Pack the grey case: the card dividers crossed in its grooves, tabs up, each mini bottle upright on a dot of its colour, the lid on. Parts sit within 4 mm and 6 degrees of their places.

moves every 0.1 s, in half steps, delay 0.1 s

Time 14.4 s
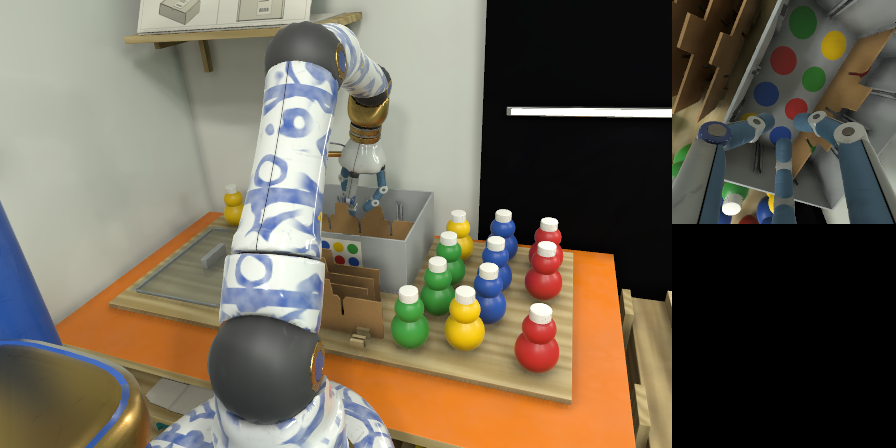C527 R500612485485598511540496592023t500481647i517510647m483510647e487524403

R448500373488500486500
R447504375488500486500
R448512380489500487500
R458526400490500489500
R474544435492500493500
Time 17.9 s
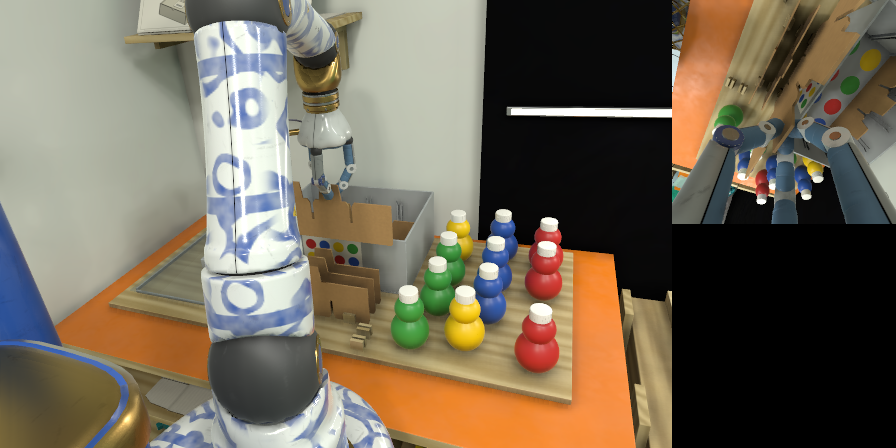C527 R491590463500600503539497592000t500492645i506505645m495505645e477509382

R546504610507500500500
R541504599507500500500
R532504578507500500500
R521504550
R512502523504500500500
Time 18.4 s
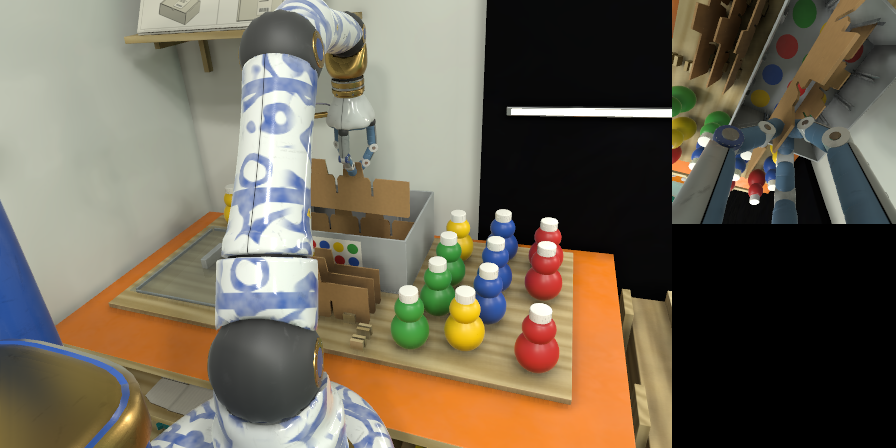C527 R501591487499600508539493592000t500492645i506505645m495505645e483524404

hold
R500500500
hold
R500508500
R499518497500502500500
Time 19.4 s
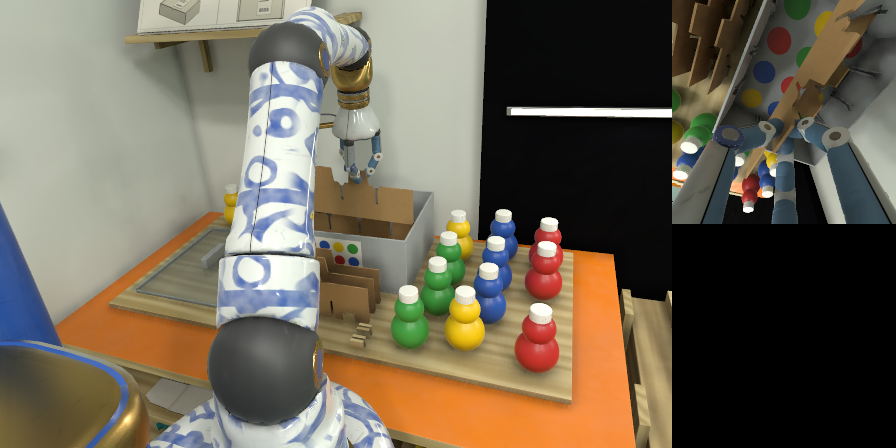C527 R503598491500600509540492591000t500492645i506505645m495505645e484526407

R499530506495500497500
R499538506494500499500
R501544505495500501500
R501550505493500503500
R503558507493500503500
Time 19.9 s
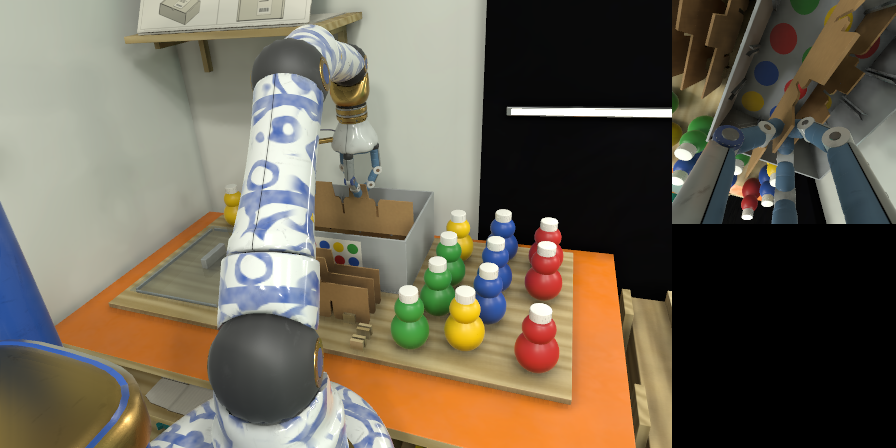C527 R503606492502600503540496592000t500492645i506505645m495505645e483532411

R503564507496500502500
R501572503
R500566500500500500500
R500552500
R500532500
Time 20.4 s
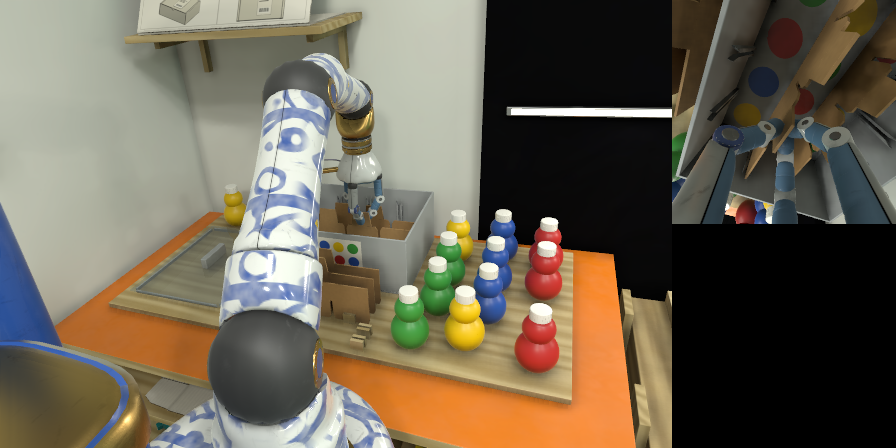C527 R503622493500600500540500592000t500492645i506505645m495505645e485539417

R500512500500500500500
hold
hold
R500504500t500516491i482488487m519487486
Rt500506497i493495496m508495495
Rt500499500i501500500m499500500
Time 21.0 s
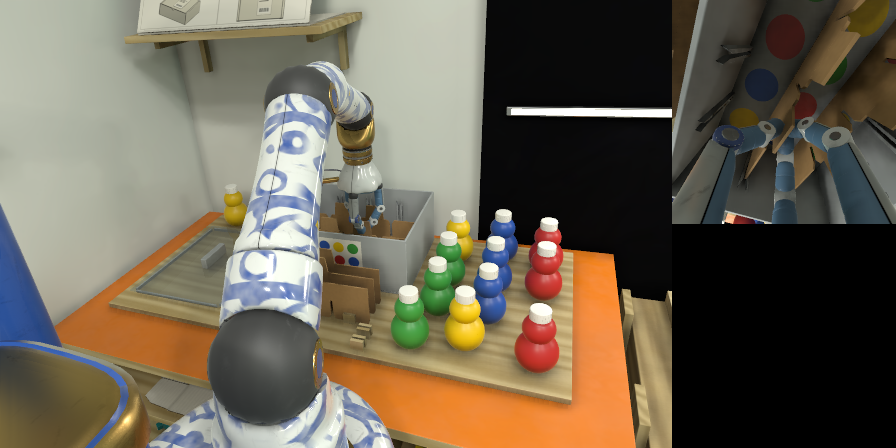C527 R504627493500600500540500592000t500492645i506505645m495505645e485540418

Rt500499500i501501500m499501500
Rt500499500i501501500m499501500
R500498500t500498500i502501500m498501500
R501486498t500495500i504502500m495502500
R501472498t500491500i507503501m489504500
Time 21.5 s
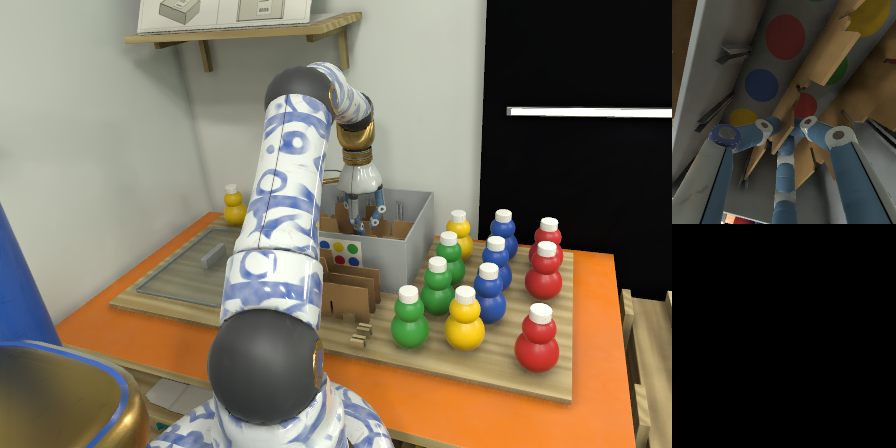C527 R503627493500600500540500592006t500488646i509507645m493507646e485540418

R498454496t500493500i507503501m491503500
R492442490m494502501
R477440465499500497500
R458448437497500493500i502500500e458430446
R444466415496500491500
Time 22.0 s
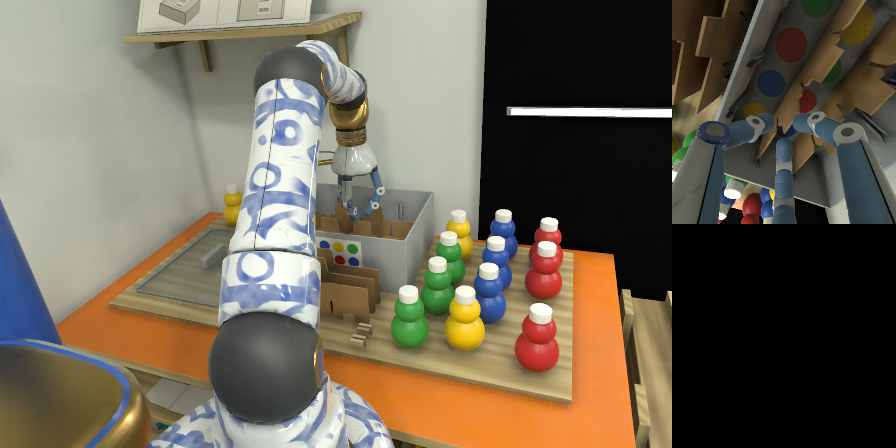C527 R500615489501600500540500592023t500480646i516510646m483510647e483533413

R435486407496500491500
R433498401494500491500
R433502401494500491500
R437514406494498491500
R445526418495498492500
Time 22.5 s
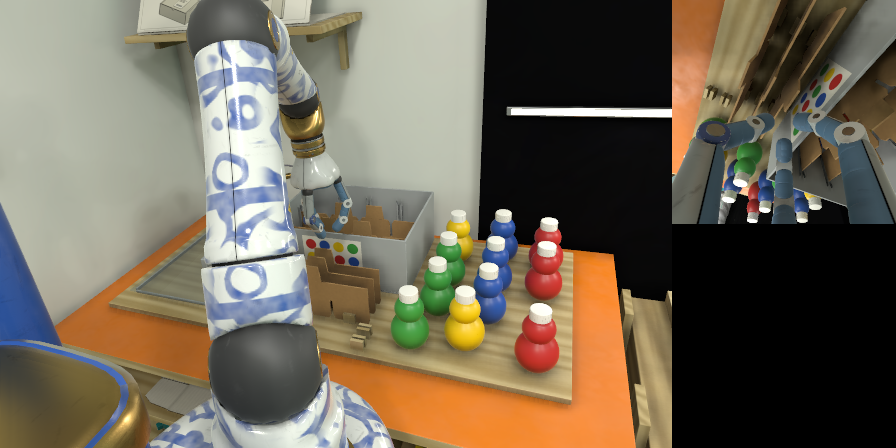C527 R484612465509600497539499592023t500480646i517510646m483510647e471516395

R463538445496500495500
R480544471
R495530490
R499512497498500499500
hold
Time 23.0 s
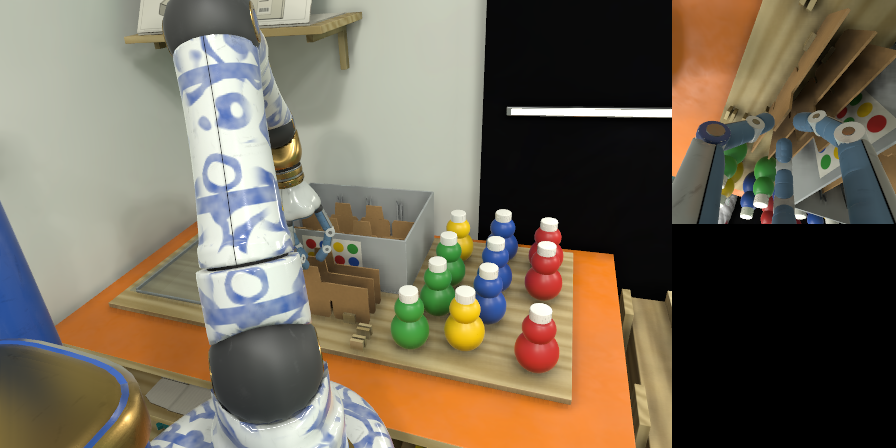C527 R477620455512599495539500592023t500480646i517510646m483510647e467513389

hold
R500520500t500502500i498499500m502498500
R500538500t500504500i496498500m504497500
R499538502m504497500
R500522500t500504500i496498500m505498500
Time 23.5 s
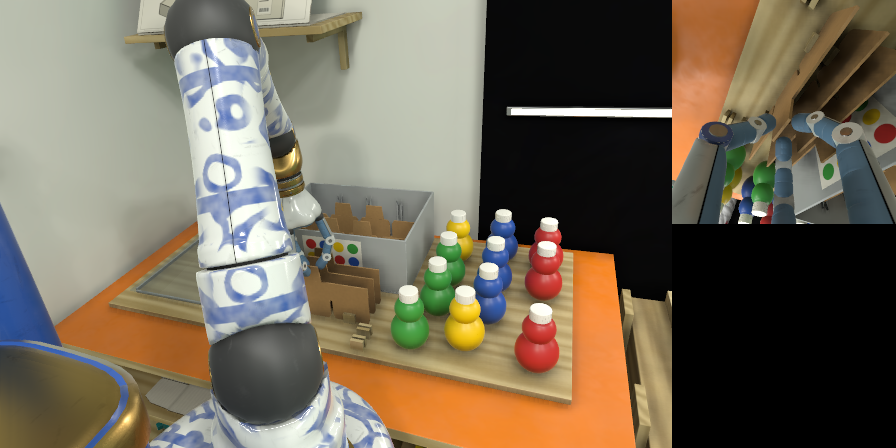C527 R477626455513599494539500592018t500483646i515508646m485508647e467514392

R501508498t500504500i496498500m505498500
R500502500t500504501i496498501m505498500
Rt500504500i496498500m505497499
Rt500505500i495497500m505497500
Rt500501500i495497500m503498500
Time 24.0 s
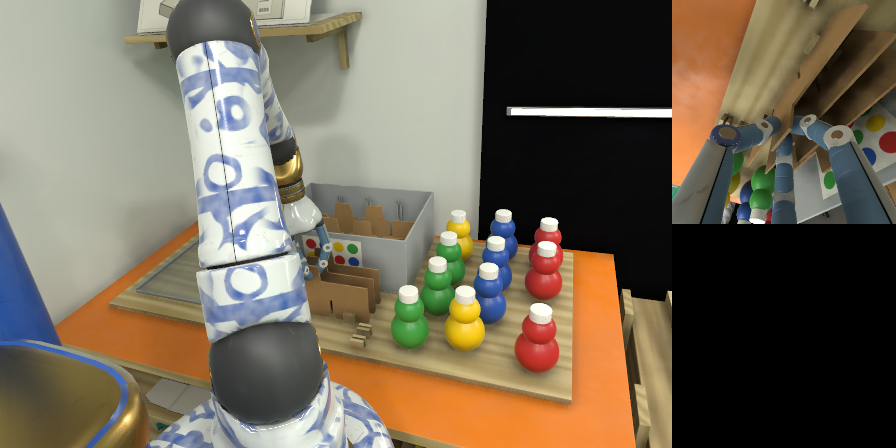C527 R477627455513599494539500592007t500488647i510506647m491506647e466515393

Ri495497500m500500499
R500496500t500506497i494496496m506495496
R500488500t500515492i486491489m516490489
R501462498t500521487i477486480m525485481
R501436498t500521487i475485479m525485480
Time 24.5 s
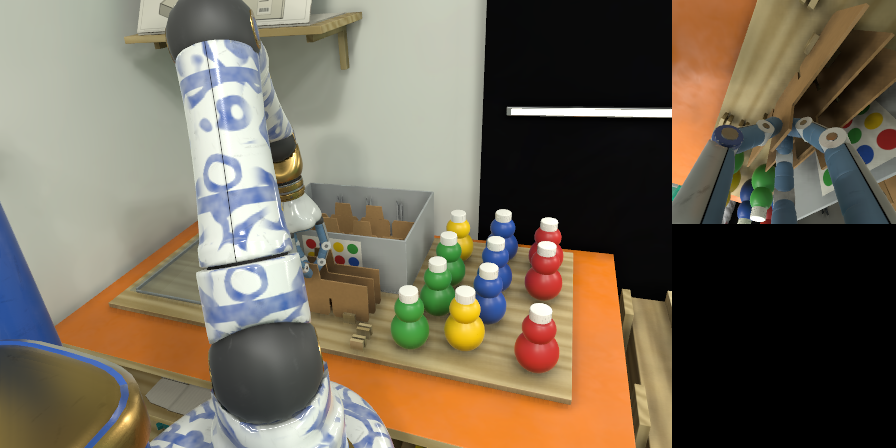C527 R477626455513599495539500592000t500490646i506504646m494504646e466515393

R500410500i476486480
R501392503
R502384504500498500500
R507390511499490502500
R522418541501460505500
